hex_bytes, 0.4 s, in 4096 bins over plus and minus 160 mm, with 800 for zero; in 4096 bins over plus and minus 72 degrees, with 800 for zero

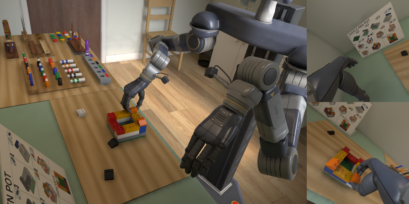R -15 628 880, 0 100 -3, -87 -2 -49, 25, tips 16 27 124, 24 68 125, 7 67 124, -10 43 56, -22 42 51. L 171 430 431, 0 100 0, 74 0 67, 96, tips 15 12 123, 21 -106 124, 4 -106 125, -13 -107 122, -28 -104 102. Base. Camera 718, 7 55 83, 99 -12 0

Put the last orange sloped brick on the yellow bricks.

7F97FF7D1803804800ADE7D864089F8138F18418098E584B8008008008008008007FD7FB803800800800000800800800800800800800800800800800800800800800800800800
